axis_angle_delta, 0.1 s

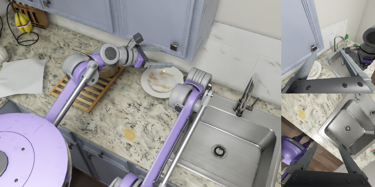R 465 -208 1242, 0 0 -100, 58 -81 0, 74. L 540 -47 1449, 73 -54 -42, -61 -79 -2, 80. Camera -91 -309 2120, 52 30 -80, 48 -88 -2

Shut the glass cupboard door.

done
